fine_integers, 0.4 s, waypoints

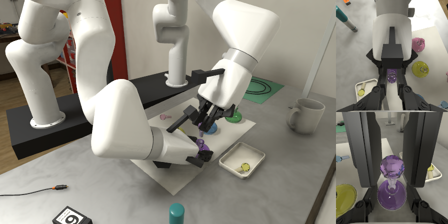R 612 -45 29, 9 88 -47, 99 -10 0, 60. L 614 -32 117, -6 -56 -83, -99 10 0, 20. Camera 917 -375 401, -69 52 -51, 60 80 1
61184,-4532,2879,-16537,-14908,-9911,5993,61362,-3156,11692,17745,-19652,5430,1969

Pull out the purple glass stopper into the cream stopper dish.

61183,-4519,2913,-16533,-14907,-9915,5151,66421,2754,11293,18953,-20977,3761,999
